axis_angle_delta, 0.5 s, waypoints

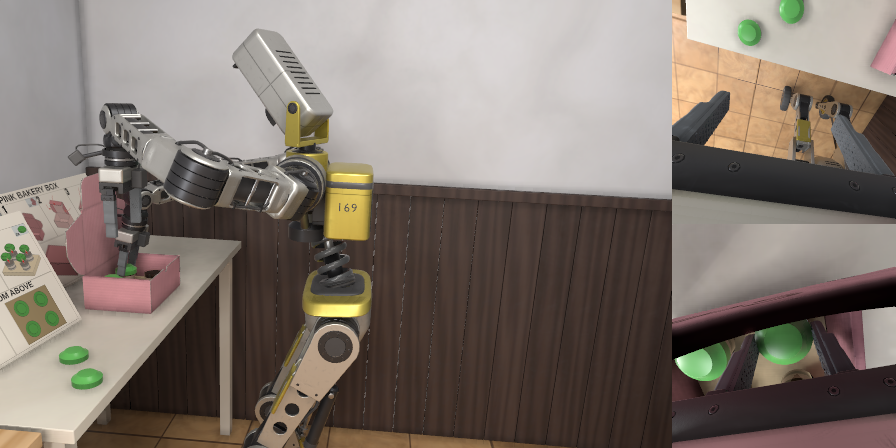R 545 -108 66, 20 0 -98, -3 -100 0, 56. L 377 290 302, 0 0 -100, 0 -100 0, 110. Base. Camera -86 1388 602, 3 -97 -24, -100 -4 4

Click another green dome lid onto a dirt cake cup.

right position: 0.0 0.0 0.6; rotation: -0.04 0.98 0.17 0.3; gripper: 4.4
left position: 0.2 0.0 -0.1; rotation: 0.00 0.98 0.19 0.3
base: 0.0 0.0 0.0
